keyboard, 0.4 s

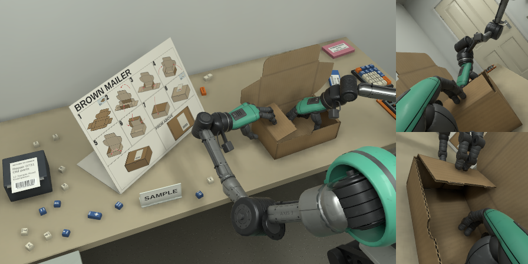R 342 1072 1095, 0 100 -1, -92 0 39, 59, tips 14 10 124, 24 85 125, 6 82 125, -10 41 64, -21 39 58. L 201 1009 1037, 58 77 28, -70 64 -32, 56, tips 15 -11 124, 24 -83 126, 6 -82 125, -10 -40 66, -21 -39 60. Base. Camera 1089, 0 70 71, 100 0 0

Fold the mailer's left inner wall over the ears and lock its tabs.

R> x1 L> d13 f7 w6 k4 j9 x11 thumb 0 -5 0 index 0 7 0
